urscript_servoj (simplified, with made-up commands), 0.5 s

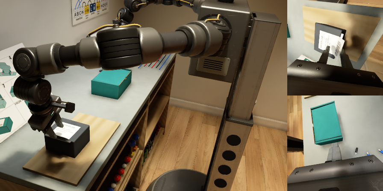R joints 96 40 -109 88 -46 28 56, 581 -189 165, -2 59 -81, 100 3 0, 0. L joints 101 62 -122 65 -70 38 -86, 495 548 122, -1 -40 -92, 2 92 -40, 34. Torso joints 796. Base. Camera 49 1160 663, 22 -85 -47, -95 -29 8
right: servoj([1.6821, 0.6942, -1.8979, 1.5441, -0.8068, 0.4932, 0.9709])
right: rq_move(255)
left: servoj([1.7604, 1.0819, -2.1331, 1.1414, -1.2165, 0.6560, -1.5061])
left: rq_move(176)
set_torso([0.796])
set_base([0.000, 0.000, 0.0000])

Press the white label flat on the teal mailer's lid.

left: servoj([1.7587, 1.0830, -2.1316, 1.1405, -1.2133, 0.6584, -1.5071])
left: rq_move(255)
